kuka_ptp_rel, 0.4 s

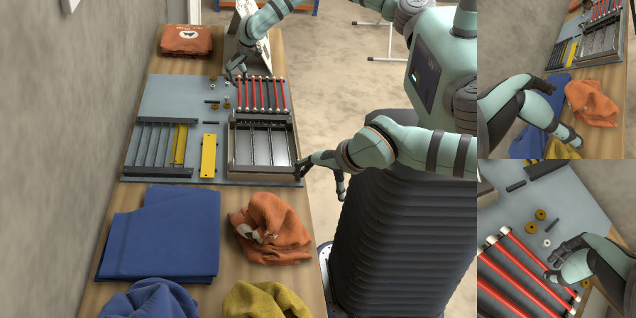R joints 84 70 -105 81 107 -49 43, 540 -372 67, -34 1 -94, 94 0 -34, 13, tips 12 27 105, 20 52 106, 5 52 105. L joints 79 114 -76 127 126 -49 -1, 393 332 261, 0 0 -100, -77 64 0, 81, tips 13 10 103, 18 -89 104, 3 -90 105. Torso joints 265. Base. Camera 600 1022 927, -4 -75 -66, -100 1 5

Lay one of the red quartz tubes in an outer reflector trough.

R: PTP_REL {A1 -1.44, A2 -1.16, A3 0.59, A4 -2.78, A5 1.41, A6 0.12, A7 -2.32}
R: GRIP(13.4)
L: PTP_REL {A1 0.01, A2 0.00, A3 0.02, A4 0.04, A5 -0.05, A6 -0.01, A7 0.07}
